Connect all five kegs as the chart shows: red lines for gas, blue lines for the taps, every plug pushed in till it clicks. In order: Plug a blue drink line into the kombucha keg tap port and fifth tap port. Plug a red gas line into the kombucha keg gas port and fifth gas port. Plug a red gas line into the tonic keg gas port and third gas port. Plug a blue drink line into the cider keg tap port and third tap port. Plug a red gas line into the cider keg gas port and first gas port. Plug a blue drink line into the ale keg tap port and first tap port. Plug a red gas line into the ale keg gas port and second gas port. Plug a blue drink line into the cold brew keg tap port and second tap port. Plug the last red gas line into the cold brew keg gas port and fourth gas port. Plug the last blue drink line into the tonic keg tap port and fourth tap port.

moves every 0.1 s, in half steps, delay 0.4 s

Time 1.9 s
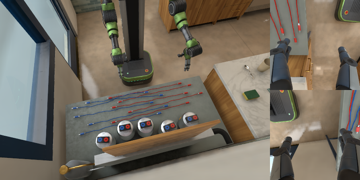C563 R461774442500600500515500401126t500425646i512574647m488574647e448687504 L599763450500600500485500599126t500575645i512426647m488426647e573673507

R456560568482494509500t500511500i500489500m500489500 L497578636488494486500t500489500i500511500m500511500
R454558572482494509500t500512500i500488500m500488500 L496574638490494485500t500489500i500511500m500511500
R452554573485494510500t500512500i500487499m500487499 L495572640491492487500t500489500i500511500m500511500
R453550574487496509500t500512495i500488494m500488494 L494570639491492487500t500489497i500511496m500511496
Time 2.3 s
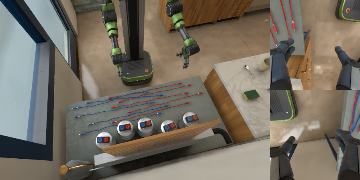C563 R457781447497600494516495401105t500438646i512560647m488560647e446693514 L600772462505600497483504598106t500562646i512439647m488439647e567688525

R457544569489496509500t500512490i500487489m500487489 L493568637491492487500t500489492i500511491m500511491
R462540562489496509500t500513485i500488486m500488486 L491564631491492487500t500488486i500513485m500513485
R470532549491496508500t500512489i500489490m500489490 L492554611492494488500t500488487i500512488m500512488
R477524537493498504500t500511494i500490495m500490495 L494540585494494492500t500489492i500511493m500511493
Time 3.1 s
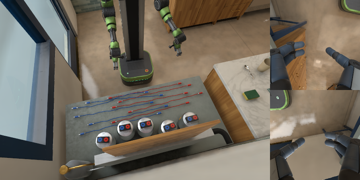C563 R442798469488597478523482405044t500469631i512530632m488530632e441700540 L598797508520597487476518595047t500533632i512469632m488469632e550701566

R501498502t500502499i500499499m500499499 Lt500499500i500502500m500502500
Rt500505498i500496499m500496499 Lt500497498i500502499m500502499
Rt500498502i500501501m500501501 Lt500501501i500500501m500500501
R499498503t500501500i500499500m500499500 L499498503t500500501i500500501m500500501
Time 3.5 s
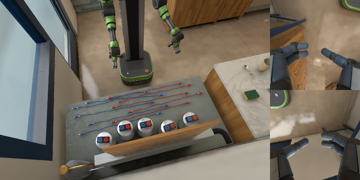C563 R441799471487597477524481405030t500476629i512523630m488523630e441700542 L598799513523596487475519595029t500523629i512477630m488477630e549701568

R499498503t500498502i500501501m500501501 L498498504
R499498503
hold
hold
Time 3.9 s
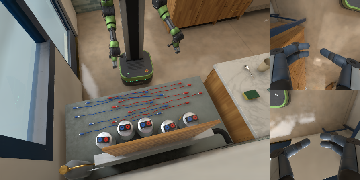C563 R441799471487597477524481405024t500479628i512520630m488520630e441700542 L598799513523596487475519595026t500522629i512479630m488479630e549701568

hold
B503498500
B508496500
B514493500
B519490500
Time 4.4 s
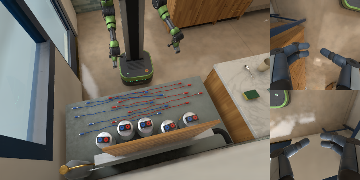C563 R441799471487597477524481405026t500478630i512521630m488521630e441700542 L598799513523596487475519595026t500522629i512479631m488479631e549701568

B525486500
L498500497500500500500 B531483500
B535481500
B539479500
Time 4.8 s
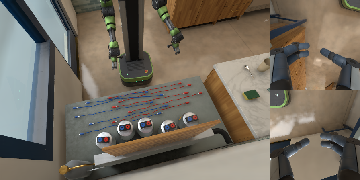C563 R439799466487596477524481405026t500478630i512521630m488521630e439700536 L596799508523596486475519595026t500522629i512479631m488479631e547701562

B544476500
B548474500
B551473499
B555471499
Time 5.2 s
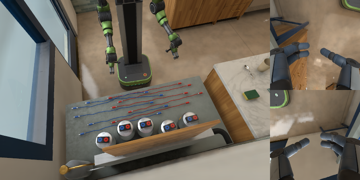C563 R433799450487596477524481405026t500478630i512521630m488521630e433700520 L590799491523596486475519595026t500522629i512479631m488479631e541701546

B558469500
B559468500
L498498501 B560467500
B562467500
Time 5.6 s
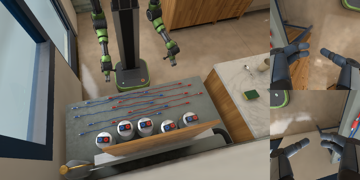C563 R425799426487596477523481405026t500478630i512521630m488521630e424700496 L582799467523596486476519595026t500522629i512479631m488479631e532701522

B562467500
B562467499
B562466500
B561467500
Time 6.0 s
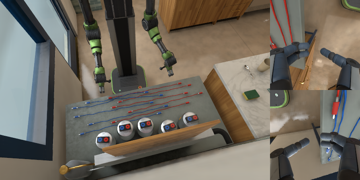C563 R414799397487597477523481405026t500478630i512521630m488521630e414700468 L571799439523596486476519595026t500522629i512479631m488479631e522701494

B559468500
B557469499
B555471500
B551473500
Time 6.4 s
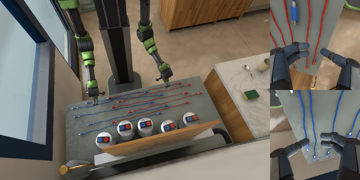C563 R404799368487597477523481405026t500478630i512521630m488521630e403700439 L561799410523596486476519595026t500522629i512479631m488479631e511701465

B547474500
B544476500
B540479500
B535481500
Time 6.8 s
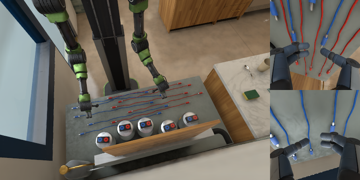C563 R394799343487597477523481405026t500478630i512521630m488521630e394700414 L551799384523596486476519595026t500522629i512479631m488479631e502701440

B530484500
B525487500
B519490499
B514492500
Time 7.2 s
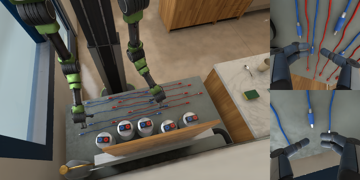C563 R387799324487597477523481405026t500478630i512521630m488521630e387700395 L544799365523596487476519595026t500522629i512479631m488479631e495701421

B508495500
hold
hold
hold
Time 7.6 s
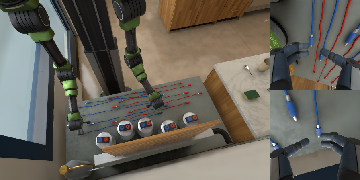C563 R384799314487597478523481405026t500478630i512521630m488521630e384700386 L541799355523596486476519595026t500522629i512479631m488479631e492701411

hold
hold
hold
hold
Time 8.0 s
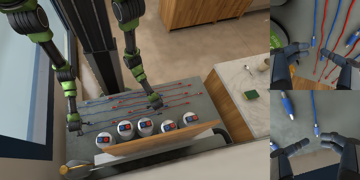C563 R383799314487597477523481405026t500478630i512521630m488521630e383700385 L540799355523596486476519595026t500522629i512479631m488479631e491701411

hold
hold
hold
hold
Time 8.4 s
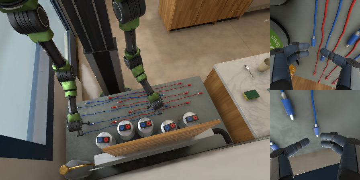C563 R383799314487597477523481405026t500478630i512521630m488521630e383700385 L540799355523596486476519595026t500522629i512479631m488479631e491701410

hold
hold
hold
hold
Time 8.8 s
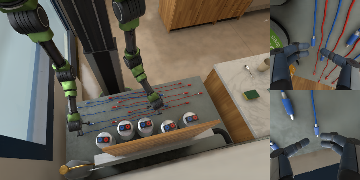C563 R383799314487597477523481405026t500478630i512521630m488521630e383700385 L540799355523596486476519595026t500522629i512479631m488479631e491701410

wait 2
R504520492508498502500 L504520492508500502500i500501500m500501500
R509540482518498505500 L511540483518498505500t500497499i500502499m500502499
R512554478521498506500 L513554477519498507500t500498500i500502500m500502500
R509554482517498503500 L511556481515500504500t500498499i500502499m500502499
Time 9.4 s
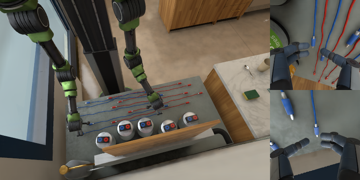C563 R383799314487597477523481405026t500478630i512521630m488521630e383700385 L540799355523596486476519595026t500522629i512479631m488479631e491701410

R506546491 L506548491509500503500t500500501i500501500m500501500
R502534499 L502536499
R499520506501500502500
L498506504
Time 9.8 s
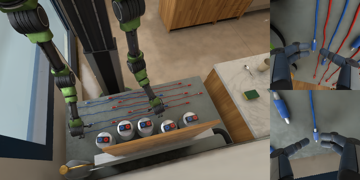C563 R385808311484598487525491404026t500478630i512521630m488521630e387697367 L542808352520598496475509596022t500520629i512480631m488480631e500699397

Lt500501500
L498502501
Lt500502501
Rt500503501i500496500m500496500 Lt500497501i500504500m500504500
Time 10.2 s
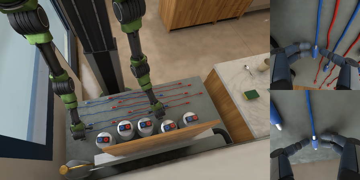C563 R385812310484598489525493403025t500479629i512521630m488521630e389693357 L543812352519598498475507596021t500519629i512481630m488481630e503698391

R499500503499500498500i500495500m500495500 Li500505500m500505500
Rt500504501 L499502503t500496501i500505500m500505500
Rt500504501i500495500m500495500 Lt500496501i500505500m500505500
Rt500504500i500495500m500495500 L500502500t500496501i500505500m500505500
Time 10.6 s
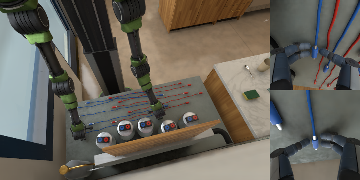C563 R385812310483598489525494403023t500480628i512520630m488520630e389693357 L543812352519598498475507597020t500519629i512482631m488482631e504698390

Rt500504500i500495500m500495500 Lt500501501i500505500m500499500
Rt500499500i500495500m500501500 Lt500498499i500502499m500503499
Ri500495500m500501500 Lt500491494i500506496m500508495
Rt500503499i500498499m500497499 Lt500484490i500510493m500513493
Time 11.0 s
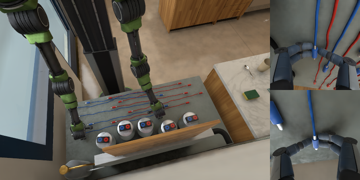C563 R385812311484598489525493403012t500485629i512514630m488514630e388693358 L543812352519598498475507596010t500514629i512487631m488486631e504698390

Rt500511494i500494496m500491496 Lt500484489i500512493m500514492
Rt500517489i500490493m500487493 Li500512493
Rt500517488i500488492m500486492
Rt500515490
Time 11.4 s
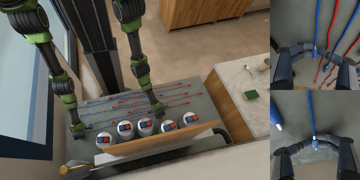C563 R385812310484598489525493403010t500485629i512510631m488514631e388693358 L543812352519598498475507596008t500513627i512489630m488487630e504698390

hold
hold
R508474502497500499500 L491478504497500499500
R517450501496498498500 L483454504494500499500
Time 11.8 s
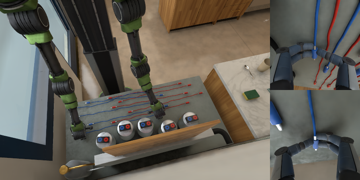C563 R385812310484598489525493403006t500489626i512511630m488513630e388693358 L543813351519598498475507596007t500511626i512489630m488487630e504698390

R529428497495498496500 L471434510
R547414483497496495500 L449422524496502501500
R557406462 L440416540
R543410435502498499500 L455414552501500502500
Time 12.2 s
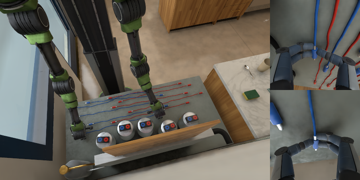C563 R387809310485598488525492404006t500489626i512511630m488513630e388696364 L542809352519598497475508596007t500511626i512489630m488487630e501699395

R521420416504502502500 L481416554504500499500
R501440418505504504500 L503432548
R492460438 L513450537504498499500
R492478467502502503500 L513472523
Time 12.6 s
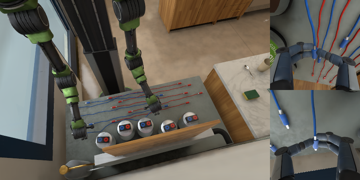C563 R395793305487598486527490404006t500489626i512511630m488513630e388697369 L533795357519598495475510596007t500511626i512489630m488487630e491701412

hold
hold
hold
hold
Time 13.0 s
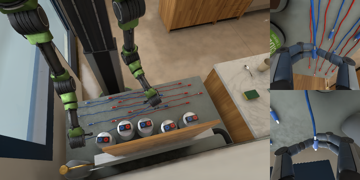C563 R395785292485598489525493403006t500489626i512511630m488513630e390693358 L534785364519598498474507596007t500511626i512489630m488487630e486701419

hold
hold
R500500500 L500500500
R498500501
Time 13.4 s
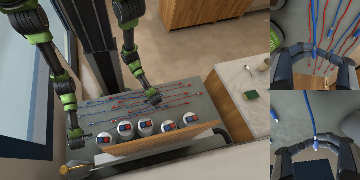C563 R395785292484598489525493403006t500489626i512511630m488513630e390693358 L534785365519598498474507596007t500511626i512489630m488487630e486701419

R498500501
hold
hold
hold
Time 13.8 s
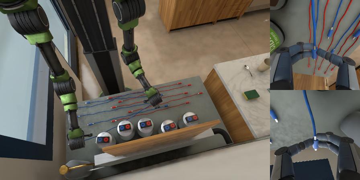C563 R395785292484598489525493403006t500489626i512511630m488513630e390693358 L534785364519598498474507596007t500511626i512489630m488487630e486701419

B502502500
B506506500
B508507500
hold
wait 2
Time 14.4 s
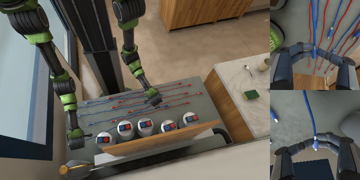C563 R395785292484598489525493403006t500489626i512511630m488513630e392693357 L535785364519598498474507596007t500511626i512489630m488487630e488701418

hold
hold
hold
L502500496
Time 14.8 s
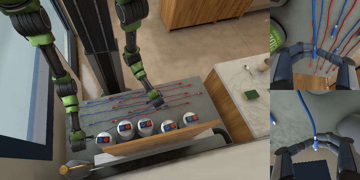C563 R398785289484598489525494403006t500489626i512511630m488513630e393693356 L538786362519598498474507596007t500511626i512489630m488487630e489701417

hold
hold
hold
hold
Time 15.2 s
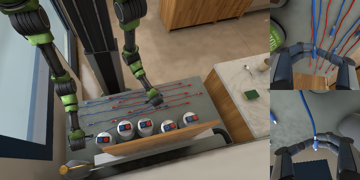C563 R397785290484598489525493403006t500489626i512511630m488513630e393693355 L537785363519598498474507596007t500511626i512489630m488487630e489701417

hold
hold
R512476499496486493500 L477484487488496511500
R526452499488472486500 L452466474476490521500
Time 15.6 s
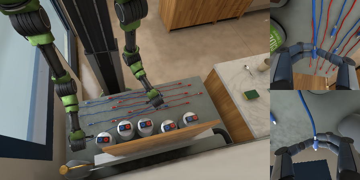C563 R397785290484598489525493403006t500489626i512511630m488513630e393693356 L537785362519598498474507596007t500511626i512489630m488487630e489701417

R539430501484458479500 L430450463463486532500
R544418504482452476500 L417444459459484537500
R550414503482448476500 L411440453457484540500
R557414503482446476500 L411440449457484543500
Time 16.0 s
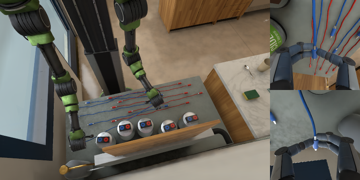C563 R398783289487598487529491405006t500489626i512511630m488513630e392695360 L535784361516599495473510596007t500511626i512489630m488487630e488700419

R568416501483446478500 L412440443458484545500
R575420501486444478500 L412440441459484547500
R582422503487444480500 L412440441463486549500
R587424504489442481500 L413440438464486550500
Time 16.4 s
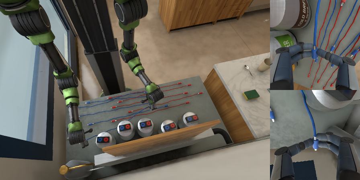C563 R407769289506597475553476419006t500489626i512511630m488513630e390698372 L520774353497596472460525588007t500511626i512489630m488487630e483699425

R593426506491442482500 L415442437465486552500
R597428505492442484500 L416446436465486552500
R599432504489442483500 L418450435466488554500
R599436504489442483500 L418454432466488554500
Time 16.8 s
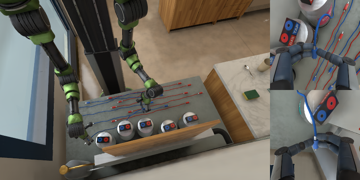C563 R421755289528592473573461444006t500489626i512511630m488513630e390699376 L504763341476583449444531577007t500511626i512489630m488487630e481698428

R596440503488442482500 L420458431466488554500
R595442502486444483500 L420464431466488554500
R592444501486446483500 L423468431468490553500
R585452498487450484500 L431478436470490549500
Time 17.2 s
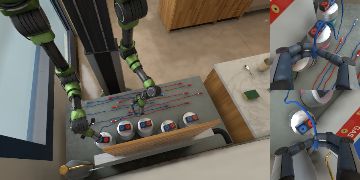C563 R439742290545587480584451475006t500489626i512511630m488513630e393698374 L489754329458560432429525566007t500511626i512489630m488487630e482698428

R565472483489462488500 L449502452477492537500
R545492470494476492500 L467524469485494524500
R522502471 L484528487
hold
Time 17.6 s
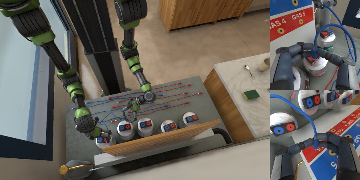C563 R456732290558581492581442508006t500489626i512511630m488513630e398697369 L474746316449530419418513556006t500511626i512489630m488487631e487699426

L497504502
hold
hold
hold
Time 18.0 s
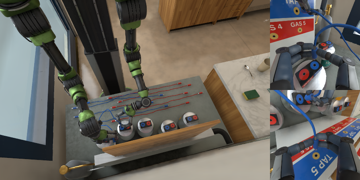C563 R464730286563578499576439521006t500489626i512511630m488513630e401695364 L469749310448516416415506553006t500511626i512489630m488487631e489700421

hold
hold
hold
hold
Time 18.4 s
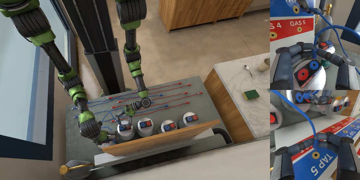C563 R464730286563578498576439521006t500489626i512511630m488513630e401695364 L469749310448516416415506553006t500511626i512489630m488487631e489700421

hold
hold
hold
hold
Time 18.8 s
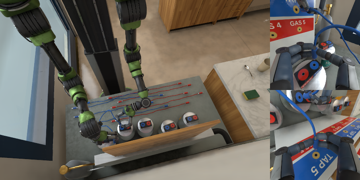C563 R464730286563578498576439521006t500489626i512511630m488513630e401695364 L469750310448516416415506553006t500511626i512489630m488487631e489700421

hold
hold
hold
hold
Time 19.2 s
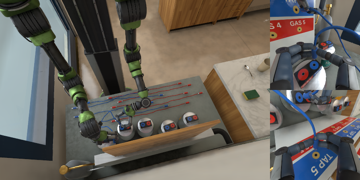C563 R464730286563578498576439521006t500489626i512511630m488513630e401695364 L469749310448516416415506553006t500511626i512489630m488487631e489700421

hold
hold
hold
hold
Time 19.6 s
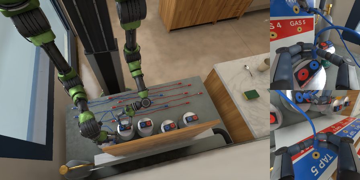C563 R464730286563578498576439521006t500489626i512511630m488513630e401695364 L469749310448516416415506553006t500511626i512489630m488487631e489700421

hold
hold
R502500489 L498512501497500499500
R503502476500498500500 L497526499
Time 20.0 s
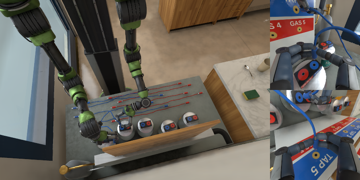C563 R464730286563578498576439521006t500489626i512511630m488513630e401695364 L469749310448516416415506553006t500511626i512489630m488487631e489700421

R507502467 L497536499
R507502464 L498536501
R506498469 L499532503
R503498476 L499524503
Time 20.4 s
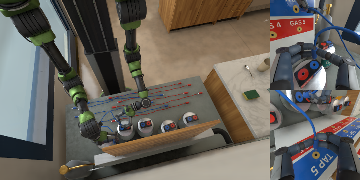C563 R465730283563578499576439522006t500489626i512511630m488513630e402694362 L469752310448515416415507553006t500511626i512489630m488487631e490700420

L498514504
hold
hold
hold
